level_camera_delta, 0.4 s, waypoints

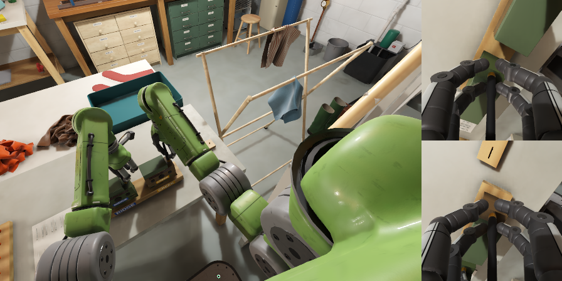R -155 610 433, 0 100 1, 86 1 -51, 6, tips 19 -11 146, 18 11 146, -18 13 147, -18 -13 147. L -297 611 339, 0 100 0, 86 1 -51, 7, tips 18 11 147, 18 -11 147, -18 -13 147, -18 13 147. Base. Camera 1619, 0 79 62, 100 0 0

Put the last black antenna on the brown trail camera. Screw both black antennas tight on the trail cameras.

R509500487499598500501t500500500i500500500m500494498r500505498 L509501487499598500501t500500500i500500500m500507498r500495498 B500500500
